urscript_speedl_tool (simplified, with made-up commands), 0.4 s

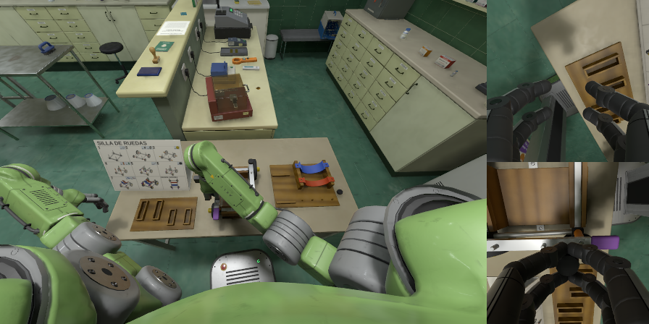R -116 619 264, 0 100 0, 3 0 -100, 0, tips 19 -6 146, 18 6 146, -18 6 145, -18 -6 145. L -560 624 175, 15 99 -6, 42 0 91, 38, tips 18 27 146, 18 -27 146, -18 -27 146, -18 27 147. Base. Head -8 56. Camera 817, 0 83 56, 100 0 0

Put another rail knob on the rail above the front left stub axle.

right: speedl(in_tool([0.002, 0.046, 0.068, 0.00, 0.00, 0.00]), a=5)
right: rq_move(255)
right: set_thumb([0.000, 0.000, 0.000])
right: set_index([0.000, 0.000, 0.000])
right: set_middle([0.000, 0.000, 0.000])
right: set_ring([0.000, 0.000, 0.000])
left: speedl(in_tool([0.000, 0.001, 0.000, 0.00, 0.00, 0.00]), a=5)
left: rq_move(176)
left: set_thumb([0.000, 0.000, 0.000])
left: set_index([0.000, 0.000, 0.000])
left: set_middle([0.000, 0.000, 0.000])
left: set_ring([0.000, 0.000, 0.000])
set_base([0.000, 0.000, 0.000])
set_head([0.00, 0.00])
